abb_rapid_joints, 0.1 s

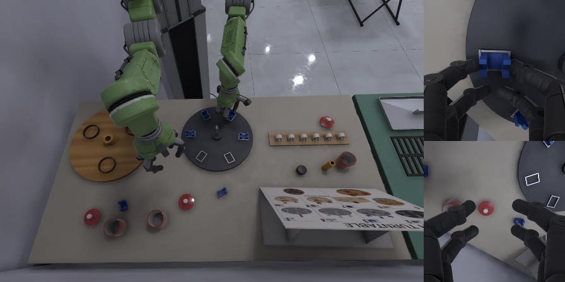R joints 30 -18 89 46 111 158 -9, 434 -401 239, 0 0 -100, 0 100 0, 44, tips 18 -30 147, 18 30 146, -18 30 146, -18 -30 146. L joints -46 -25 68 48 144 111 -63, 341 -78 40, 0 -1 -100, 29 -96 1, 29, tips 18 22 146, 18 -23 146, -18 -11 143, -18 11 143. Torso joints 782. Base. Camera 690 -420 774, -35 25 -90, 63 77 -3
T_ROB_R: MoveAbsJ [29.8,-18.5,89.4,45.6,111.0,158.3,-8.8], vmax, fine, tool0;
T_ROB_R: g_MoveTo 43.5;
T_ROB_R: Set_thumb [18.4,-29.8,146.6];
T_ROB_R: Set_index [18.4,29.7,146.4];
T_ROB_R: Set_middle [-18.4,29.7,146.4];
T_ROB_R: Set_ring [-18.4,-29.7,146.4];
T_ROB_L: MoveAbsJ [-46.5,-25.1,68.5,48.4,144.0,111.2,-62.6], vmax, fine, tool0;
T_ROB_L: g_MoveTo 29.0;
T_ROB_L: Set_thumb [18.4,22.4,146.4];
T_ROB_L: Set_index [18.4,-22.6,146.5];
T_ROB_L: Set_middle [-18.4,-11.0,143.4];
T_ROB_L: Set_ring [-18.4,10.9,142.9];
Set_torso [782.1];
Set_base [0.0,0.0,0.0];

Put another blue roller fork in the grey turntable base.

T_ROB_R: g_MoveTo 43.6;
T_ROB_R: Set_thumb [18.4,-30.5,147.1];
T_ROB_R: Set_index [18.4,29.5,146.7];
T_ROB_R: Set_middle [-18.4,29.5,146.7];
T_ROB_R: Set_ring [-18.4,-29.4,146.7];
T_ROB_L: MoveAbsJ [-46.5,-24.7,67.5,48.3,144.5,110.2,-62.1], vmax, fine, tool0;
T_ROB_L: g_MoveTo 13.9;
T_ROB_L: Set_thumb [18.4,13.4,143.4];
T_ROB_L: Set_index [18.4,-9.6,142.5];
T_ROB_L: Set_middle [-18.4,-11.0,142.4];
T_ROB_L: Set_ring [-18.4,10.0,142.6];
